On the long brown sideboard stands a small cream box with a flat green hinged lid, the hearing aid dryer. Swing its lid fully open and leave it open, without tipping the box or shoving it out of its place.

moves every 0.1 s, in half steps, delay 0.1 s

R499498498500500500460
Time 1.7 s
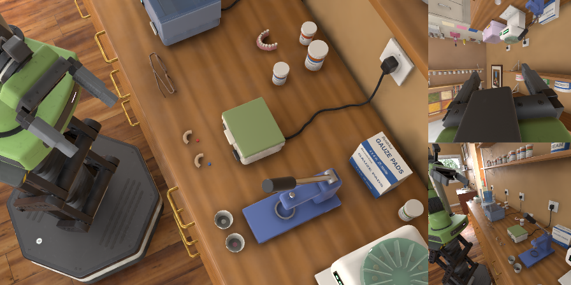C569 R455673323576545453544517588094e362633391

R510504490498496501460
R525512477495490504460
R546528464492484506500
R563546457489478505500
R572566463486472505460
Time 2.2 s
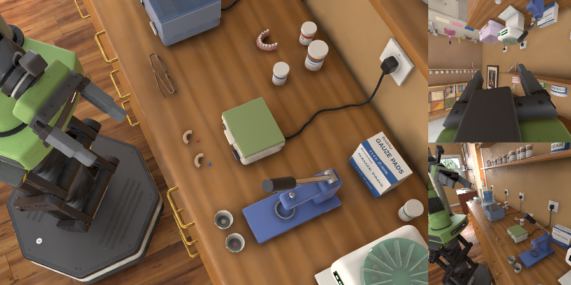C569 R462677318578545457536522590073e367630384

R571580476485470506460
R564588493482468506460
R556590509480468507463
R547588520480468507500
R539584526481466504500
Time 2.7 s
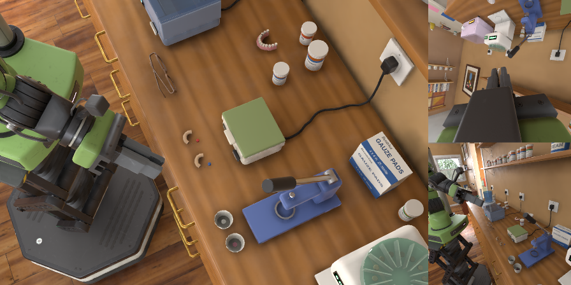C569 R479698315585545473509537592001e389627360

R531578529481466504500
R524574530481468504500
R522570534479468505500
R517566534478468504500
R516560535478468504500
